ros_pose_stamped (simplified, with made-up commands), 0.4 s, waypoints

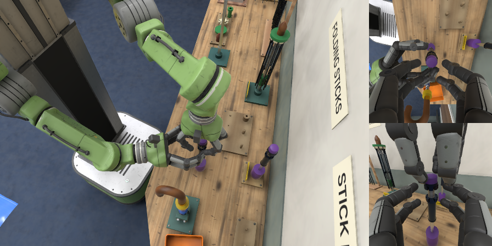R 513 -43 176, 80 60 -4, 60 -80 0, 46, tips 19 -31 146, 18 32 146, -18 28 146, -18 -28 146. L 522 -58 225, 0 1 -100, 98 21 0, 39, tips 19 29 146, 18 -26 146, -18 -21 145, -18 21 145. Base. Camera 633 -322 832, -26 43 -87, 88 48 -2
right_pose: {position: {x: 0.5129, y: -0.0430, z: 0.1764}, orientation: {x: -0.683, y: -0.229, z: -0.658, w: 0.221}}
right_gripper: {position: 0.0463}
right_thumb: {thumb_x: 0.0185, thumb_y: -0.0307, thumb_z: 0.1464}
right_index: {index_x: 0.0184, index_y: 0.0316, index_z: 0.1462}
right_middle: {middle_x: -0.0184, middle_y: 0.0277, middle_z: 0.1457}
right_ring: {ring_x: -0.0184, ring_y: -0.0281, ring_z: 0.1458}
left_pose: {position: {x: 0.5222, y: -0.0580, z: 0.2254}, orientation: {x: -0.628, y: -0.778, z: -0.003, w: 0.001}}
left_gripper: {position: 0.0390}
left_thumb: {thumb_x: 0.0190, thumb_y: 0.0288, thumb_z: 0.1460}
left_index: {index_x: 0.0184, index_y: -0.0262, index_z: 0.1464}
left_middle: {middle_x: -0.0184, middle_y: -0.0208, middle_z: 0.1449}
left_ring: {ring_x: -0.0184, ring_y: 0.0210, ring_z: 0.1449}
base: {forward: 0.0000, left: 0.0000, turn_left: 0.000}

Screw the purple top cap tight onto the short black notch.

right_pose: {position: {x: 0.4980, y: -0.0511, z: 0.1753}, orientation: {x: -0.683, y: -0.229, z: -0.658, w: 0.221}}
right_gripper: {position: 0.0497}
right_thumb: {thumb_x: 0.0185, thumb_y: -0.0323, thumb_z: 0.1466}
right_index: {index_x: 0.0184, index_y: 0.0326, index_z: 0.1462}
right_middle: {middle_x: -0.0184, middle_y: 0.0322, middle_z: 0.1467}
right_ring: {ring_x: -0.0184, ring_y: -0.0320, ring_z: 0.1460}
left_pose: {position: {x: 0.5308, y: -0.0737, z: 0.2630}, orientation: {x: -0.627, y: -0.779, z: -0.003, w: 0.002}}
left_gripper: {position: 0.0397}
left_thumb: {thumb_x: 0.0181, thumb_y: 0.0280, thumb_z: 0.1461}
left_index: {index_x: 0.0184, index_y: -0.0283, index_z: 0.1462}
left_middle: {middle_x: -0.0184, middle_y: -0.0278, middle_z: 0.1469}
left_ring: {ring_x: -0.0184, ring_y: 0.0272, ring_z: 0.1459}
